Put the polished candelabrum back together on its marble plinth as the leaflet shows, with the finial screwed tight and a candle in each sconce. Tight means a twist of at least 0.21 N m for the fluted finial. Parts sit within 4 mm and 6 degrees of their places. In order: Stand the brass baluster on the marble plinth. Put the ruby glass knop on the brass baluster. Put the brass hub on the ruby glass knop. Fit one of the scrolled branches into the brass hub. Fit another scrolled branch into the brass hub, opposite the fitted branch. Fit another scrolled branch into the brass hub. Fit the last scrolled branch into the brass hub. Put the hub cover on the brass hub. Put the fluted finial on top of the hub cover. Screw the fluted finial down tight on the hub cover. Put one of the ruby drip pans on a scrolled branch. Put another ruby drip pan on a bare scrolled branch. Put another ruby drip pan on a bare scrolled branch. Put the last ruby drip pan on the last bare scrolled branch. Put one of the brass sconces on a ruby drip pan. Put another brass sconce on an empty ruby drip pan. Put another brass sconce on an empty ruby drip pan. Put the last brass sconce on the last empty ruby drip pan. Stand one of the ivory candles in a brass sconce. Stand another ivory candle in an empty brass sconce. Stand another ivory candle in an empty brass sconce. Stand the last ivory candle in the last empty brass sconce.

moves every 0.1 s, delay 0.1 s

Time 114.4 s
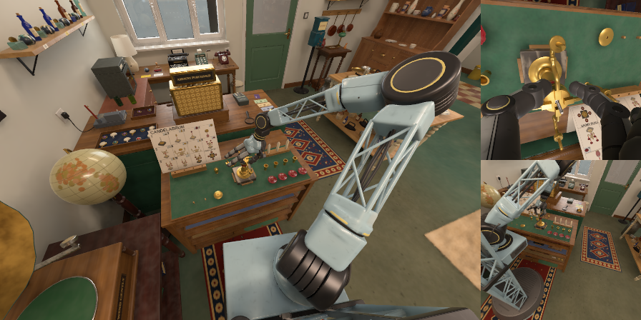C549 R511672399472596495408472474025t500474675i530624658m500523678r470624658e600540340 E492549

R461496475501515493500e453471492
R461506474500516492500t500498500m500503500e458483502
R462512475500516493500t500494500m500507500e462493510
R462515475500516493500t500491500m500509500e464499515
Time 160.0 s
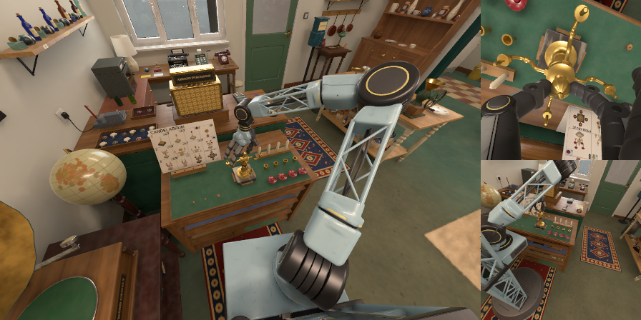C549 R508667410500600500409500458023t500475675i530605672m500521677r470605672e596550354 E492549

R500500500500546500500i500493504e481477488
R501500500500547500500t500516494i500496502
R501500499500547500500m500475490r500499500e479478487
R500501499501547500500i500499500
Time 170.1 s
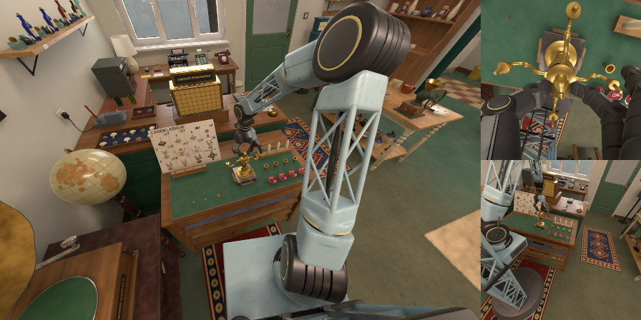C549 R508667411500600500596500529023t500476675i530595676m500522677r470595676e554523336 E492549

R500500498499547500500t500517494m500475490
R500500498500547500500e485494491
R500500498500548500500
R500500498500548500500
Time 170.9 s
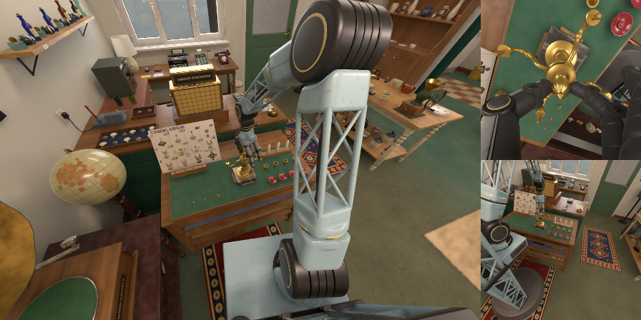C549 R508667411499600500568500427026t500474676i530595676m500523678r470595676e542521332 E492549

Rt500499500
Rm500500499
Rt500497500m500502500
Rt500497500m500503500
hold
Ri500511494r500511494
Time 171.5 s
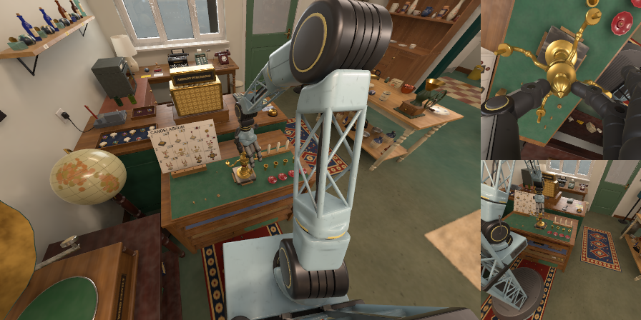C549 R508667410499600500569500428032t500471676i530595676m500526678r470595676e542521332 E492549

R500501500500494500500i500517491m500501500r500519489
R500501500500477500500i500517490r500520488e511501501
R501501500500460500500t500499500i500516489m500501500r500518488
R501501500500453500500i500514490r500512491
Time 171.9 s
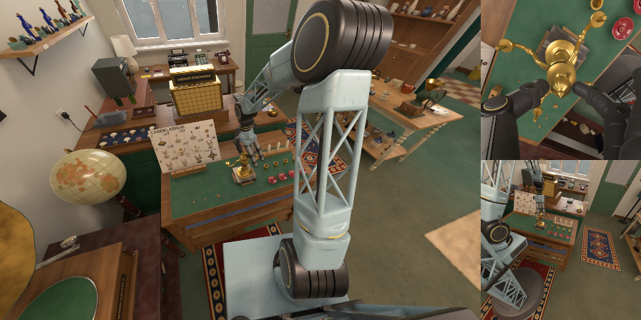C549 R508667411500600500584500445034t500470676i530611667m500527678r470614665e546521333 E492549

R500501499500453500500i500510492r500508494e518502504
R499501499500453500500i500506495
R501502500500453500500r500502498
R500502500500452500500e520504505
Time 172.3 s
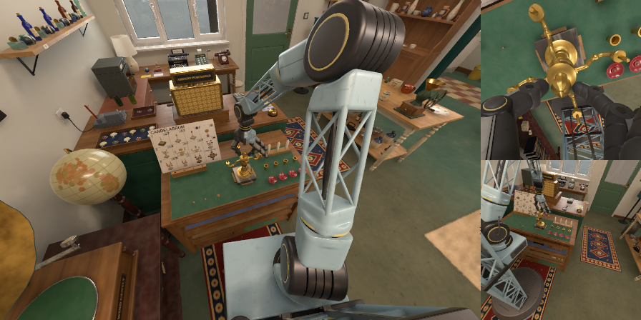C549 R508667410500600500599500513035t500470676i530624658m500528678r470625657e552523336 E492549

R500501500500451500500r500501499
R501501500499451500500
R500501500499451500500r500505496
R499501500500451501500r500503497e523507506
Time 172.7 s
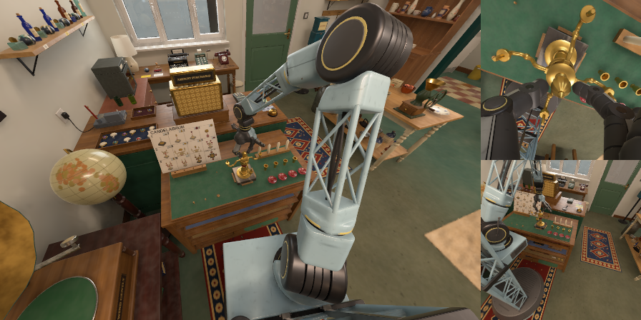C549 R508667410501600499565500576035t500470676i530625657m500528678r470623659e561526339 E492549

R501501500500451501500r500501499
R501502500500451500500e524510507
R500502500500450500500
R500501500500450500500
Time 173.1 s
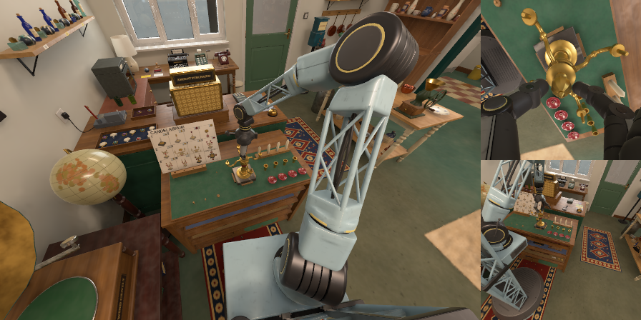C549 R508667410501600500497500600035t500470676i530625657m500528678r470625657e571530343 E492549

R501501500500451500500e525512508
R500501500500451500500
R500502500499452500500
R500502499499453500500e524517509
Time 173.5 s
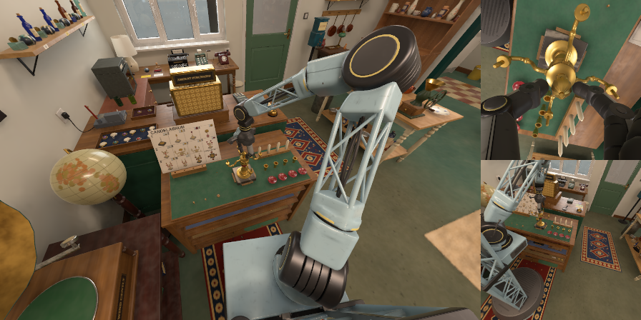C549 R508667410500600501430500572035t500470676i530625657m500528678r470625657e581536346 E492549

R500502500500453500500
R501501501500453500500e524518508
R500501500500453500500
R500502500500453500500e522521509
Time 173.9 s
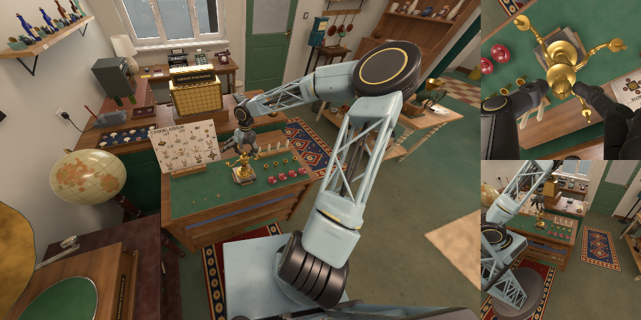C549 R508667410500600500400500509035t500470676i530625657m500528678r470625657e591544351 E492549

R500502500500453500500
R500501500500454500500e520521509
R500501500500455500500
R500502500500455500500e517521508
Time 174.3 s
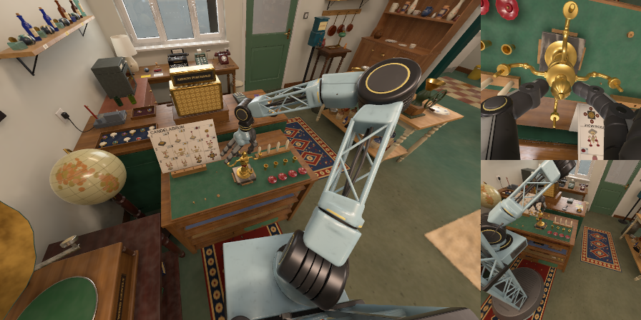C549 R508667410499600500418500443035t500470676i530625657m500528678r470625657e600554355 E492549

R500502500500457500500
R500501500500472500500
hold
hold
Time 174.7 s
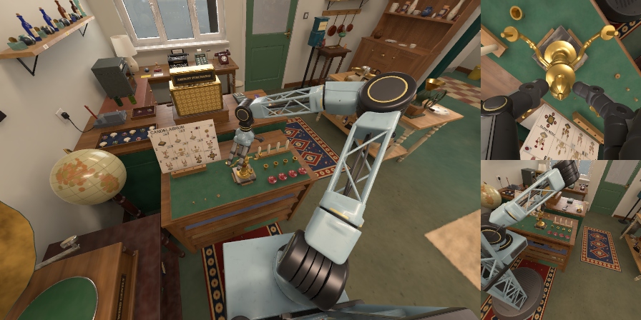C549 R508668410499600500456500410035t500470676i530625657m500528678r470625657e603560357 E492549

hold
R500501500500500500500t500501500m500499500
Rt500505500m500496500e501501499
hold
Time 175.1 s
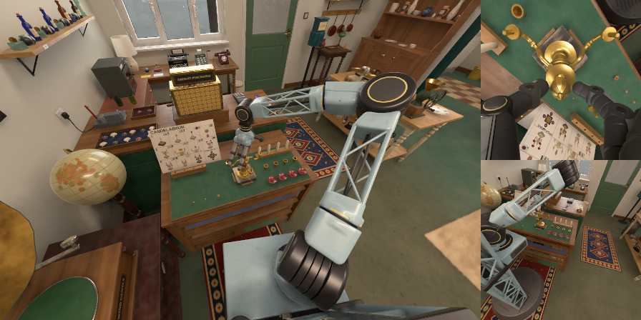C549 R508667410499600500456500410033t500471676i530625657m500527678r470625657e604560358 E492549

Rt500505500m500496500
Rt500501500m500500501
Rt500508497i500497503m500489496r500497502
Rt500516494i500493506m500477491r500494505
Rt500522491i500493506m500469485r500493506
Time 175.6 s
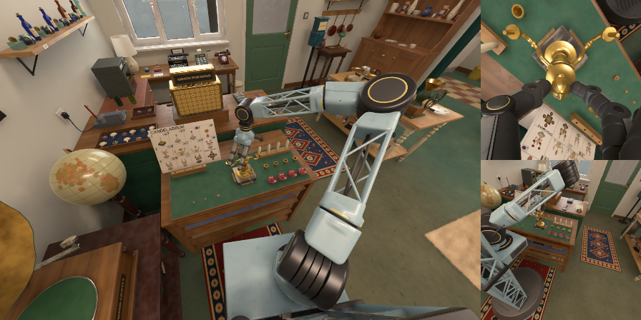C549 R508667410499600500455500410025t500474676i530623658m500523677r470623659e604560357 E492549

R500501500500502500500i500492506m500470486r500492506
R500501500500517500500t500522491i500492506m500469486r500492506
R499500499500534500500i500492506r500492506e489480492
R499500499501543499500i500492505r500492505
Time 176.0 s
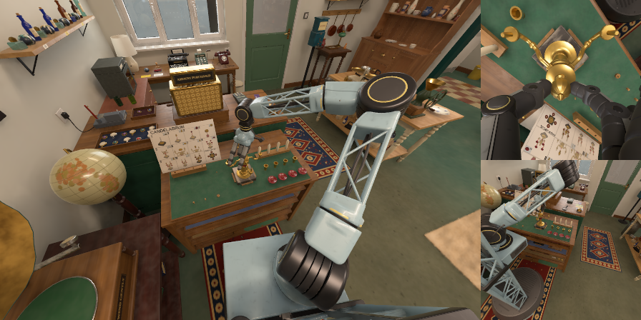C549 R508668410499600500441500419023t500475675i530613666m500522677r470613666e601556356 E492549

R500500500500545500500i500492505r500492505e483476490
R500500500500546500500i500493504r500492505e484478489
R500500500500547500500i500492504r500492505
R500500500500547500500e480477488
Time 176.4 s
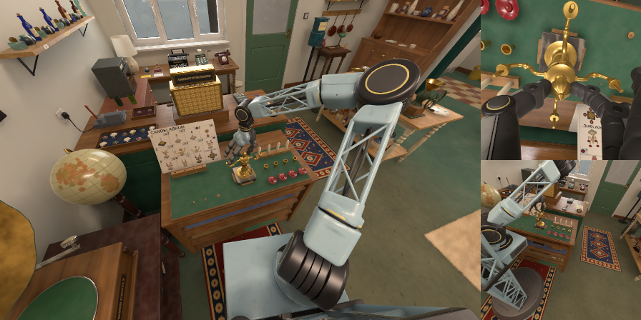C549 R508668410500600500404500474023t500476675i530604672m500522677r470604672e593547352 E492549

R500500500500547500500i500494503r500496502
R500500500500547500500i500494503e479479488
R500500500500547499500
R501500500500547500500i500497501r500498501e478481488
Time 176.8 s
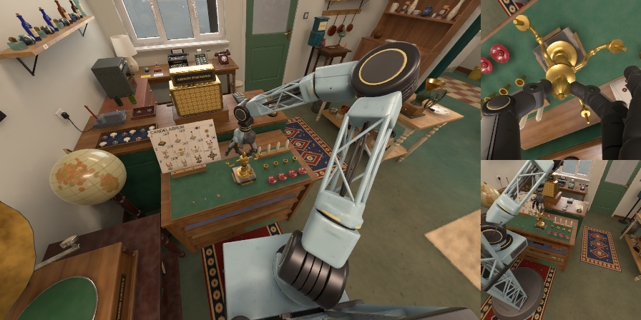C549 R508668410500600500409500542023t500476675i530596676m500522677r470599675e584539348 E492549

R501500500500548500500
R501500500500549500500e477482488
R501500500500549499500
R501500499500549499500e478485489
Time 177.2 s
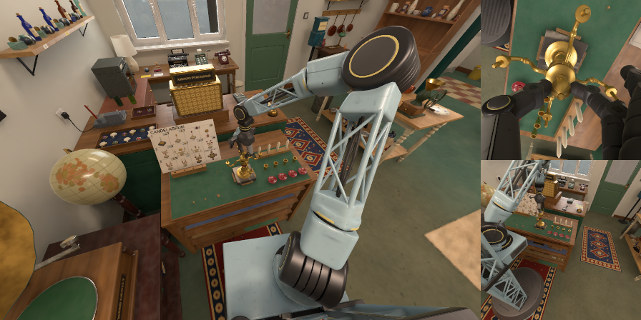C549 R508668410500600500459500591023t500476675i530594676m500522677r470597676e574532344 E492549

R501500499500544500500
R501500499500535500500
R501500499500529500500
R501500499500527500500
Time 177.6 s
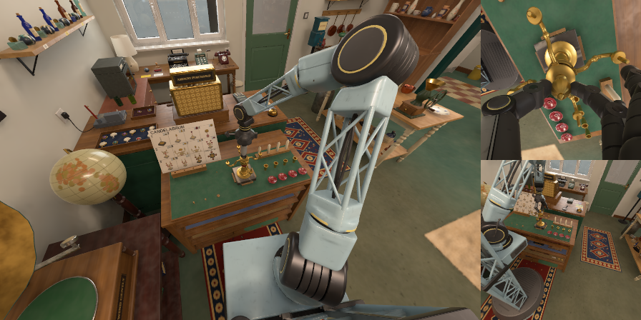C549 R508668411500600500518500598023t500476675i530594676m500522677r470597676e566528341 E492549

R501500499499527500500e490494494
R501500499499526499500
R501500499500522500500
R501500498500516500500
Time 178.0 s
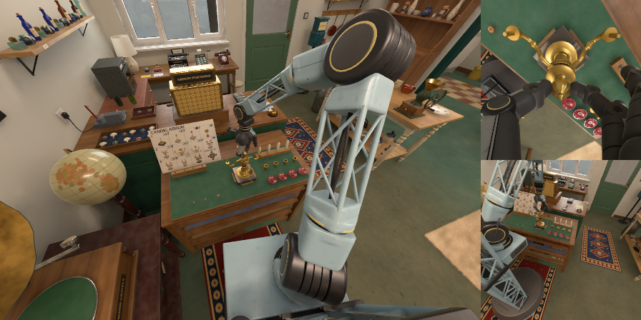C549 R508668411500600500553500585023t500476675i530594676m500522677r470597676e562526339 E492549

R501500498499511500500
R501500498499509500500
R500501500500497500500
hold
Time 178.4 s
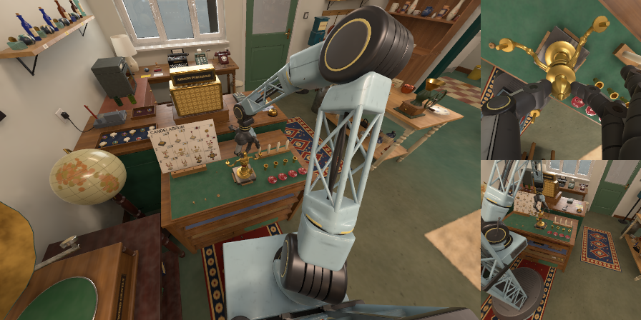C549 R508668411500600500565500576023t500476675i530594676m500522677r470597676e560526339 E492549

R501501499
hold
hold
R501500499t500511496m500483494
Rt500501500m500499500
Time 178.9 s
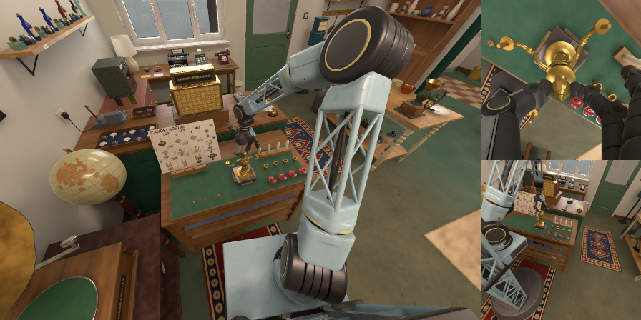C549 R508668411500600500561500579024t500476675i530594676m500522677r470597676e560526339 E492549

Rt500499500m500501500
hold
Rt500499499m500500499
hold
Rt500495500i500502499m500504500r500502499
Rt500492500i500515492m500508500r500514492
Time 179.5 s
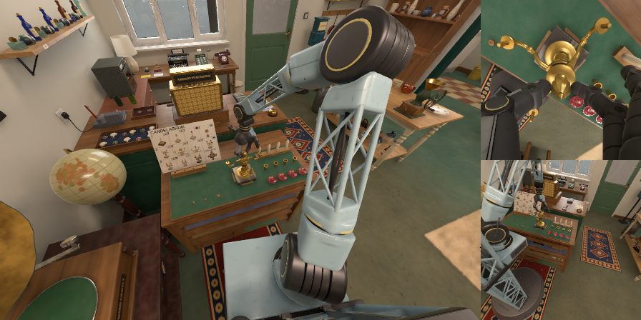C549 R508667411500600500561500579029t500473675i530594676m500525677r470597676e561525339 E492549

Rt500493501i500517491r500520487
Ri500516490m500504501r500520487
R500501500500498500500t500501501i500519486m500499501r500516488
R500500500500488500500t500502500i500514489m500498500
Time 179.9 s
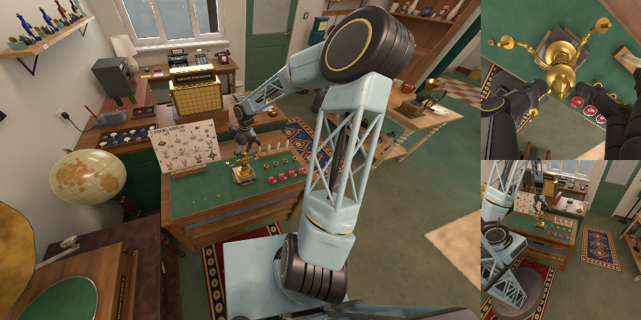C549 R508667411500600500560500580043t500466676i530612666m500532678r470618663e561526339 E492549

R500500500500478500500t500510498i500505496m500486497r500501499
R500499500500473500500t500502500i500503497m500497500r500502498e515503501
R500499500500474500500t500506499i500500501m500492498r500500499
R500500500500483500500t500498501i500503498m500504502r500502498
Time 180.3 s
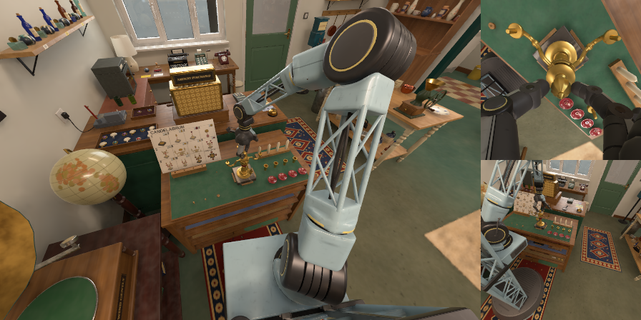C549 R508667411500600500532500595031t500471675i530623658m500525677r470623658e565527340 E492549

R500501500m500504501
hold
hold
Rt500502500m500498500
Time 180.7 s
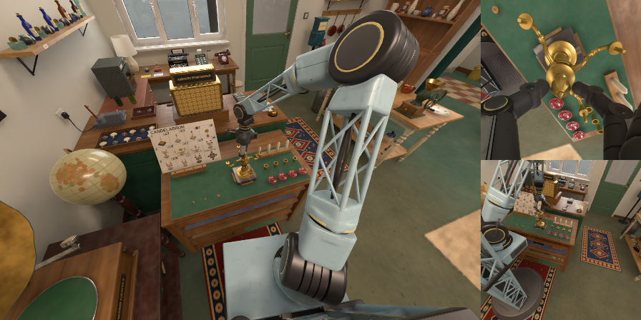C549 R508667411500600500523500597035t500470676i530625657m500528678r470625657e566527340 E492549

Rt500505500m500495500
Rt500505500m500495500
Rt500505500m500495500
Rt500505498i500499501m500491497r500498502
Rt500513495i500495504m500479492r500493506
